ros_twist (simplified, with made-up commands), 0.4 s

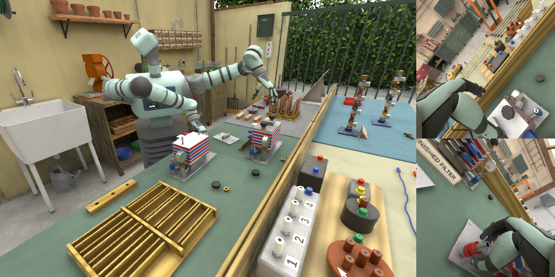R 357 164 65, 9 -12 -99, 94 35 4, 31, tips 13 17 104, 21 61 105, 5 61 105. L 497 433 292, -14 -6 -99, -84 -52 15, 81, tips 13 10 103, 18 -89 104, 3 -90 105. Base. Camera 1250 -106 537, -85 30 -44, 34 94 -3

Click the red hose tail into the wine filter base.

right_twist: {linear: {x: 0.000, y: -0.001, z: 0.002}, angular: {x: 0.00, y: 0.00, z: 0.00}}
right_gripper: {position: 0.023}
right_thumb: {thumb_x: 0.000, thumb_y: 0.011, thumb_z: 0.000}
right_index: {index_x: -0.002, index_y: -0.010, index_z: 0.000}
right_middle: {middle_x: 0.003, middle_y: -0.011, middle_z: 0.000}
left_twist: {linear: {x: 0.000, y: 0.000, z: 0.000}, angular: {x: 0.00, y: 0.00, z: 0.00}}
left_gripper: {position: 0.081}
left_thumb: {thumb_x: 0.000, thumb_y: 0.000, thumb_z: 0.000}
left_index: {index_x: 0.000, index_y: 0.000, index_z: 0.000}
left_middle: {middle_x: 0.000, middle_y: 0.000, middle_z: 0.000}
cmd_vel: {linear: {x: 0.000, y: 0.000}, angular: {z: 0.000}}
